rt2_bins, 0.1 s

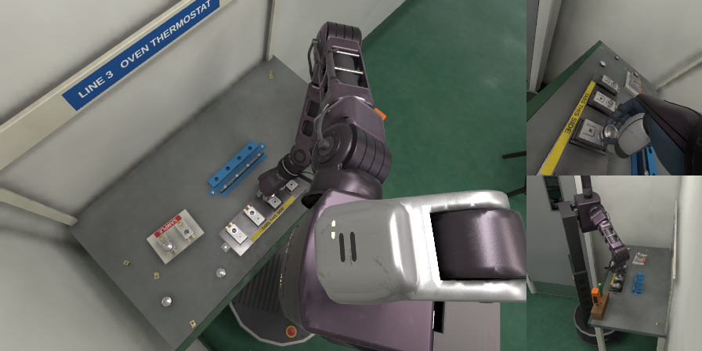R 166 -219 880, 0 0 -100, 71 70 0, 18, tips 13 23 104, 20 52 105, 4 54 105, -9 35 47, -18 35 43. Base. Camera 186 53 1824, 1 -32 -95, -97 -23 6

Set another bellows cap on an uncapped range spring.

0 128 128 126 129 128 128 246 128 128 128 128 128 128 128 128 128 128 128 128 128 128 128 128 128 128
